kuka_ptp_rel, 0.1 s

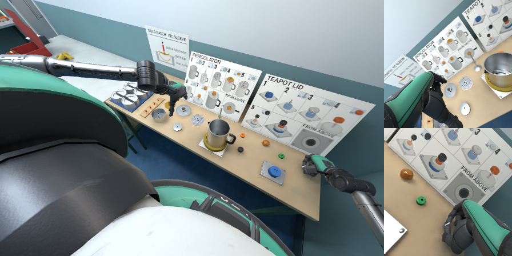R joints 12 42 -27 81 38 -34 9, 516 -318 814, 10 2 -99, 98 14 10, 0, tips 18 36 106, 19 52 108, 7 44 68, -10 42 60, -21 40 54. L joints 14 94 -32 135 45 -51 61, 386 296 1032, 1 0 -100, -100 1 -1, 70, tips 15 12 123, 15 -103 125, 6 -44 74, -10 -40 66, -21 -39 60. Torso joints 386. Base. Head 31 54. Camera 70 37 1433, 49 30 -82, 51 -86 -1

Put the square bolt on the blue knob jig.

R: PTP_REL {A1 -1.89, A2 0.71, A3 1.18, A4 4.20, A5 -2.11, A6 -2.08, A7 2.73}
R: GRIP(0.1)
L: GRIP(70.2)
